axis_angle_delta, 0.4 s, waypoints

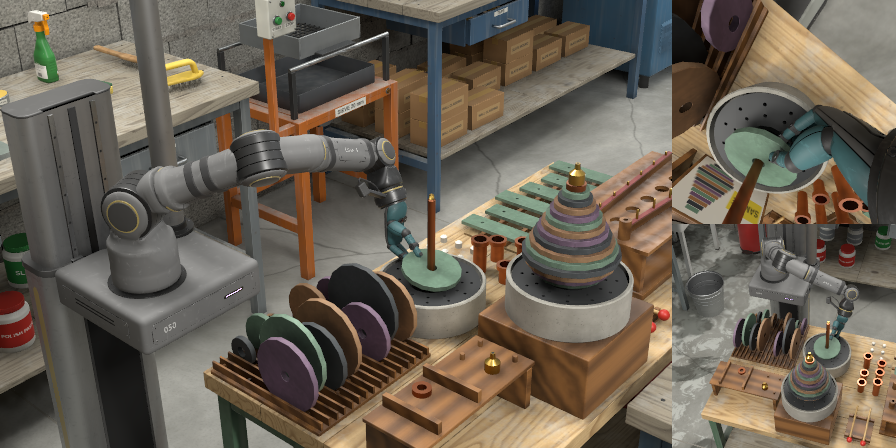R 411 381 98, 93 -20 -31, -31 4 -95, 5, tips 12 28 104, 16 46 106, 3 46 105. Base. Camera 1501 -949 1089, -62 63 -47, 73 68 -4

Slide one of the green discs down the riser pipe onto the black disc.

position: -0.1 -0.1 0.0; rotation: -0.27 0.60 0.75 0.1; gripper: 0.0; thumb: 0.2 2.1 -0.8; index: 0.0 -1.5 -0.7; middle: 0.1 -0.7 -0.3
base: 0.0 0.0 0.0
